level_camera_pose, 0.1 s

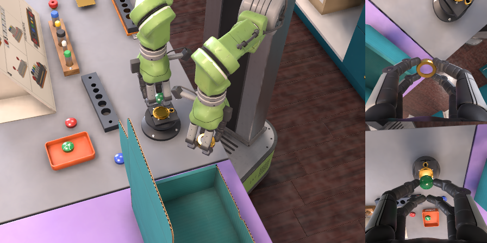R -36 937 845, 1 100 0, 33 0 -95, 25, tips 18 -19 146, 18 21 146, -18 7 142, -18 -8 142. L 88 941 718, 0 100 0, 48 0 88, 23, tips 18 20 146, 18 -19 146, -18 -18 145, -18 19 146. Base. Camera 1056, 3 77 63, 100 -4 0
R491734461501600500533500405025t500500500i500500500m500500500r500500500 L522735430500600500548500588023t500500500i500500500m500500500r500500500 B500500500

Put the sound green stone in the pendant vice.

R491736461501600500533500405010t500509497i500487496 L522735430500600500548500588007t500491497i502514495m502512496r502488496
